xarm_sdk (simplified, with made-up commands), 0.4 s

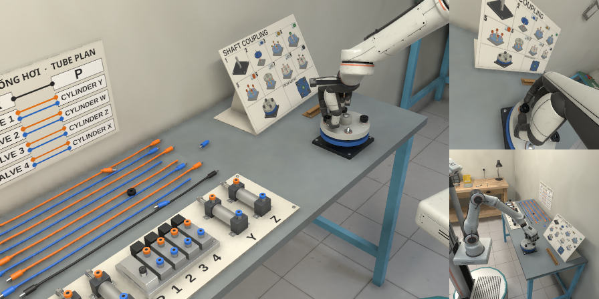R 596 125 75, 0 0 -100, 92 -40 0, 15, tips 24 41 155, 25 92 156, 9 62 105, -14 59 91, -31 56 83. Base. Camera -411 1036 880, 73 -39 -56, -50 -87 -4
arm.set_servo_cartesian([596.2, 125.2, 75.4, -179.8, 0.1, 66.6])
arm.set_gripper_position(95)
arm.move_thumb(24.1, 40.7, 155.1)
arm.move_index(24.7, 92.3, 156.2)
arm.move_middle(8.9, 62.2, 104.6)
arm.move_ring(-13.9, 58.7, 91.2)
arm.move_little(-30.5, 56.1, 82.9)
base.move(0.0, 0.0, 0.0)

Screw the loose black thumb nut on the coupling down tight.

arm.set_servo_cartesian([597.7, 126.0, 76.8, -180.1, -0.3, 76.0])
arm.set_gripper_position(114)
arm.move_thumb(24.3, 38.4, 154.1)
arm.move_index(23.9, 94.2, 156.1)
arm.move_middle(8.8, 62.4, 105.2)
arm.move_ring(-13.9, 57.6, 93.6)
arm.move_little(-30.1, 55.4, 84.5)
base.move(0.1, 0.1, 0.0)
